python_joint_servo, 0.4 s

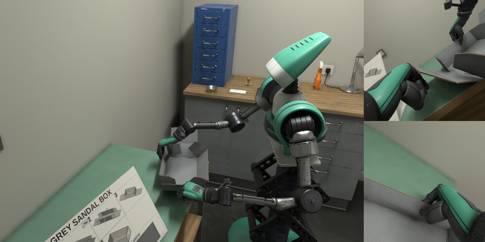R joints 48 4 -43 75 9 -67 50, 629 29 60, 10 22 -97, 99 -6 8, 0, tips 14 37 123, 21 48 125, 4 49 124, -13 50 122, -29 53 110. L joints -8 30 17 107 80 -41 -46, 504 326 62, 50 -28 -82, -77 29 -56, 0, tips 21 -44 80, 18 -44 123, 7 -43 75, -10 -41 66, -22 -39 60. Torso joints 263. Base. Camera 438 1374 926, 7 -90 -43, -100 -8 2
right.servo_j([0.838, 0.076, -0.747, 1.315, 0.157, -1.162, 0.878])
right.gripper.move(0.000)
right.move_thumb(0.014, 0.037, 0.123)
right.move_index(0.021, 0.048, 0.125)
right.move_middle(0.004, 0.049, 0.124)
right.move_ring(-0.013, 0.050, 0.122)
right.move_little(-0.029, 0.053, 0.110)
left.servo_j([-0.132, 0.516, 0.301, 1.862, 1.390, -0.720, -0.798])
left.gripper.move(0.000)
left.move_thumb(0.021, -0.044, 0.080)
left.move_index(0.018, -0.044, 0.123)
left.move_middle(0.007, -0.043, 0.075)
left.move_ring(-0.010, -0.041, 0.066)
left.move_little(-0.022, -0.039, 0.060)
torso.move(0.263)
base.move(0.000, 0.000, 0.000)

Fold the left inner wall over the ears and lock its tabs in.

right.servo_j([0.826, 0.058, -0.755, 1.292, 0.113, -1.158, 0.927])
right.move_thumb(0.019, 0.068, 0.108)
right.move_index(0.020, 0.033, 0.117)
right.move_middle(0.005, 0.043, 0.121)
right.move_ring(-0.012, 0.044, 0.120)
right.move_little(-0.027, 0.048, 0.108)
left.servo_j([-0.129, 0.516, 0.298, 1.858, 1.386, -0.718, -0.800])
left.move_thumb(0.021, -0.044, 0.081)
left.move_index(0.018, -0.045, 0.123)
left.move_ring(-0.009, -0.040, 0.067)
